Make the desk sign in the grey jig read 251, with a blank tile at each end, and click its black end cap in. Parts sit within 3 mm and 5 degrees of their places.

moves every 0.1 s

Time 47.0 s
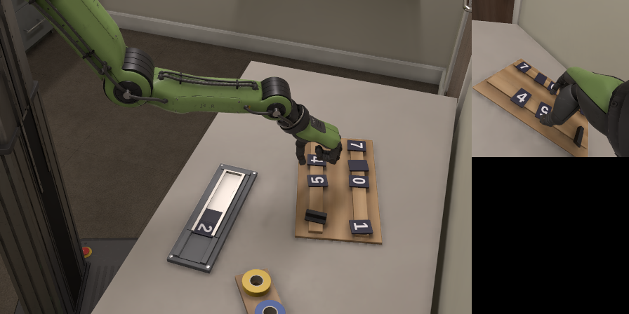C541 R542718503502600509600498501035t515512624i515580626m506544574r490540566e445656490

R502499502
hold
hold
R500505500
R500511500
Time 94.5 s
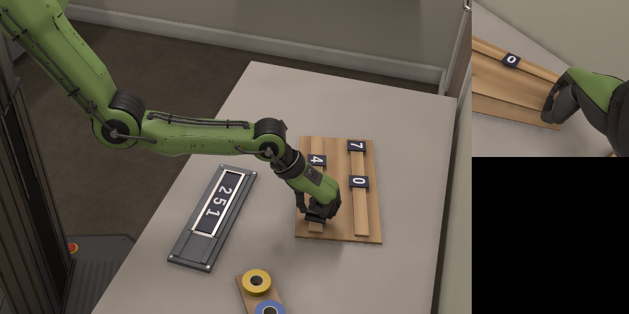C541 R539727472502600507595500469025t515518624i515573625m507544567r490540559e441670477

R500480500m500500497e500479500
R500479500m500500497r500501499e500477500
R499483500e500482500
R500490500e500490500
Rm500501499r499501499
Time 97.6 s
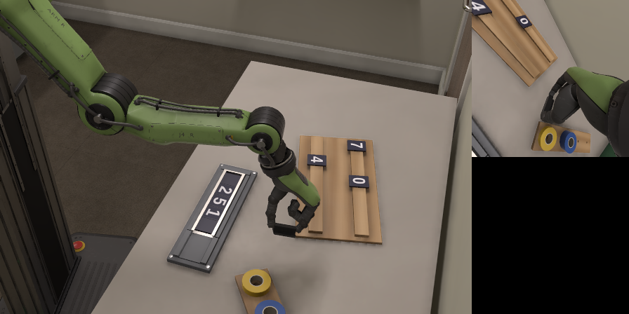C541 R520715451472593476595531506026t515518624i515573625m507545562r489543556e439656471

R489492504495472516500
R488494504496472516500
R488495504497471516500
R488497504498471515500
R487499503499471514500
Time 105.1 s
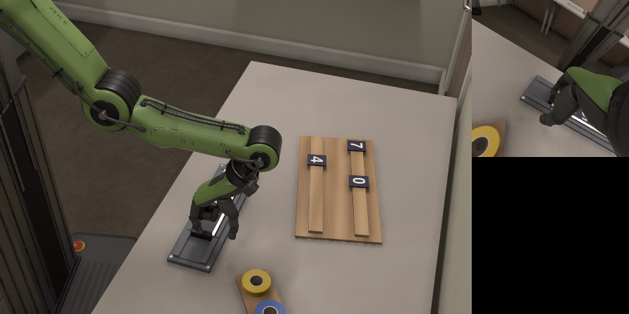C541 R485724455507598482405512528034t515512624i513581626m507543574r490540566e441656473

R506504519501501499500
R504510511
R502510503
R499507497
R498503494
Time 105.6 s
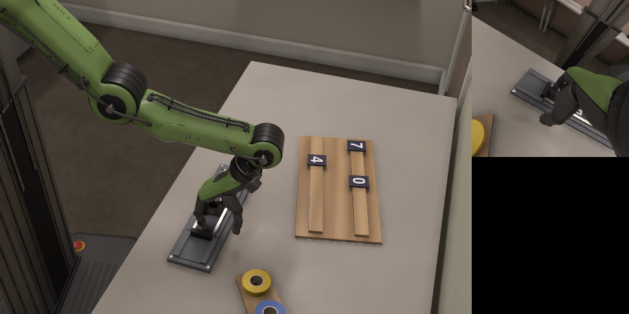C541 R487727460507598483405512529034t515512624i515581626m507543574r490540566e443654475

R498501494
hold
hold
R499500498i501500500
hold
R499500499
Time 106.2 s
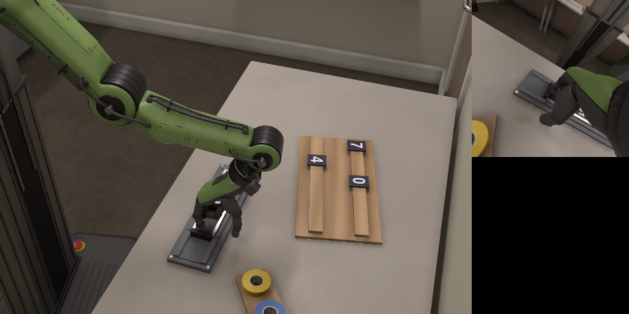C541 R487728459507598482405512529035t515512624i514581625m507543574r490540566e443654475

R501499502i502500500
R504498505
R511492504501500499500
R519484501500499498500
R528476498500499496500i499500500
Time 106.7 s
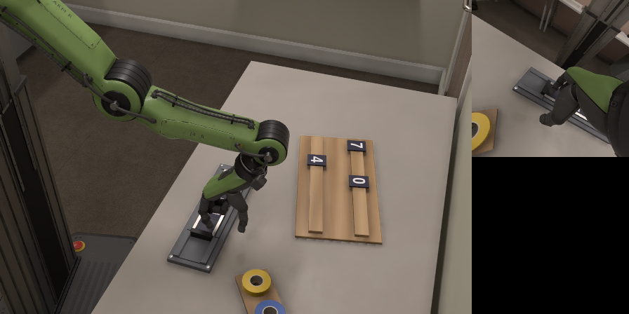C541 R491724460509598483405513529035t515512624i516581625m507543574r490540566e446652475

R534471496500499495500
R536470496500499495500
R532473496500499496500
R524479497500499497500
R515487498500500498500
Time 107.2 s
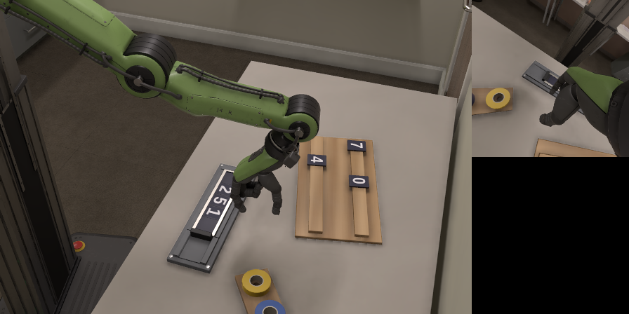C541 R508710458516597484406520528035t515512624i515581625m507543574r490540566e458638474

R507494499500500499500
R502498500
hold
hold
hold
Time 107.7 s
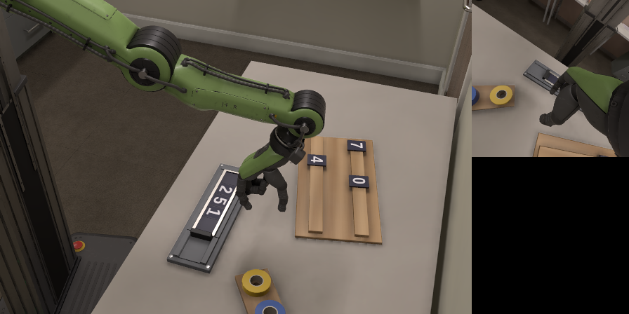C541 R510709458517597484406521528035t515512624i515581625m507543574r490540566e460635474

hold
hold
hold
hold
hold
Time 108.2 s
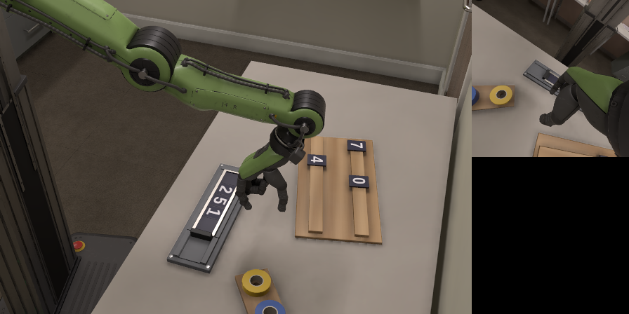C541 R510709458517597484406521528035t515512624i515581625m507543574r490540566e460635474

done
